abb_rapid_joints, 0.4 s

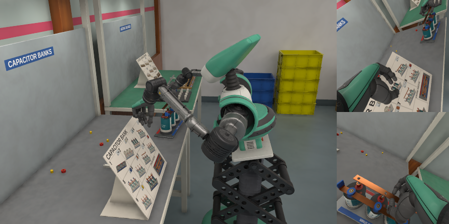R joints 107 98 -84 128 82 -61 41, 470 -332 161, 3 22 -98, 100 -8 1, 5, tips 17 32 107, 18 59 108, 6 45 62, -10 43 56, -22 42 51. L joints 116 83 -70 116 109 -81 -3, 448 277 282, 0 -1 -100, -76 65 0, 20, tips 15 -29 124, 24 -65 125, 6 -64 125, -10 -40 66, -21 -39 59. Torso joints 165. Base. Camera 119 1428 784, 18 -92 -36, -98 -19 -3
T_ROB_R: MoveAbsJ [107.0,98.3,-83.6,127.6,82.3,-61.1,41.3], vmax, fine, tool0;
T_ROB_R: g_MoveTo 4.6;
T_ROB_R: Set_thumb [17.5,32.5,106.9];
T_ROB_R: Set_index [18.2,58.9,108.1];
T_ROB_R: Set_middle [6.4,45.4,62.4];
T_ROB_R: Set_ring [-10.2,42.8,56.1];
T_ROB_R: Set_little [-22.0,42.0,51.2];
T_ROB_L: MoveAbsJ [115.6,83.3,-70.3,116.2,108.9,-80.6,-2.6], vmax, fine, tool0;
T_ROB_L: g_MoveTo 20.2;
T_ROB_L: Set_thumb [15.1,-29.3,124.0];
T_ROB_L: Set_index [24.0,-64.8,125.2];
T_ROB_L: Set_middle [6.0,-64.3,125.0];
T_ROB_L: Set_ring [-9.7,-40.1,66.1];
T_ROB_L: Set_little [-21.4,-38.7,59.3];
Set_torso [164.5];
Set_base [0.0,0.0,0.0];

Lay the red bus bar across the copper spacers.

T_ROB_R: MoveAbsJ [106.6,98.3,-83.9,127.6,81.8,-60.5,41.4], vmax, fine, tool0;
T_ROB_R: g_MoveTo 0.0;
T_ROB_R: Set_thumb [18.2,39.2,103.1];
T_ROB_R: Set_index [20.4,51.0,104.3];
T_ROB_R: Set_middle [6.5,44.6,63.2];
T_ROB_R: Set_ring [-10.4,43.1,56.0];
T_ROB_R: Set_little [-21.3,41.1,51.8];
T_ROB_L: g_MoveTo 20.1;
T_ROB_L: Set_thumb [15.2,-29.1,124.1];
T_ROB_L: Set_index [24.0,-64.7,125.2];
T_ROB_L: Set_middle [6.0,-64.2,125.0];
T_ROB_L: Set_ring [-9.8,-40.1,66.2];
T_ROB_L: Set_little [-21.2,-38.8,59.4];
Set_base [0.0,0.1,0.0];
